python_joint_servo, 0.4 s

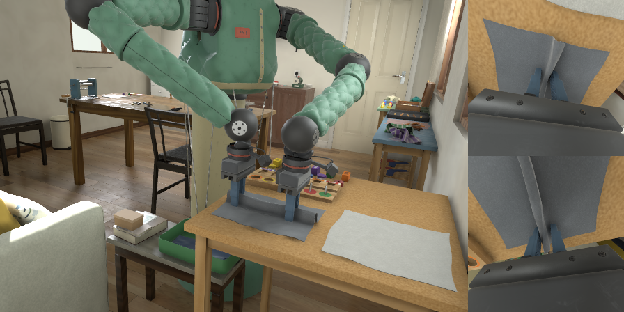R joints 86 53 -121 103 -102 57 21, 705 -343 774, 0 0 -100, 55 -84 0, 19. L joints 71 -5 -97 55 77 -74 -84, 836 -257 773, 0 0 -100, 55 -83 0, 20. Torso joints 758. Base. Camera 1459 -775 1151, -84 46 -28, 47 88 5
right.servo_j([1.501, 0.922, -2.112, 1.793, -1.783, 0.999, 0.372])
right.gripper.move(0.019)
left.servo_j([1.238, -0.090, -1.697, 0.954, 1.342, -1.299, -1.460])
left.gripper.move(0.020)
torso.move(0.758)
base.move(0.000, 0.000, 0.000)

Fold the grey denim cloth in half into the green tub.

right.servo_j([1.503, 0.923, -2.112, 1.796, -1.786, 1.002, 0.375])
left.servo_j([1.239, -0.088, -1.696, 0.959, 1.342, -1.302, -1.459])
left.gripper.move(0.019)
